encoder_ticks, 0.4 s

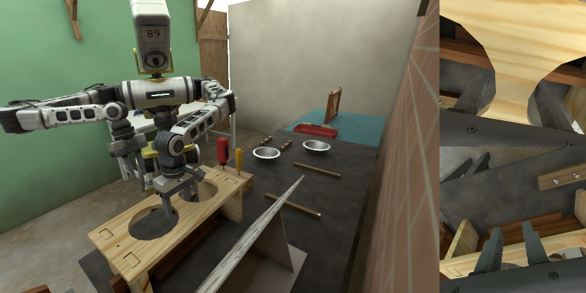R joints 88 49 -89 130 -103 81 -129, 374 -129 211, 23 13 -97, -50 87 0, 27. L joints 88 -1 -100 53 -85 80 -94, 531 -22 148, 0 -1 -100, 54 -84 1, 62. Torso joints 464. Base. Camera 1041 -51 561, -87 29 -40, 33 94 -4
3048,2610,1037,3523,875,2972,583,27,3047,2038,905,2651,1079,2957,979,62,464,0,0,2048

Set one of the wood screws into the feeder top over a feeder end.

3027,2575,1020,3524,838,2966,621,27,3067,2042,914,2661,1088,2976,983,62,464,0,0,2048
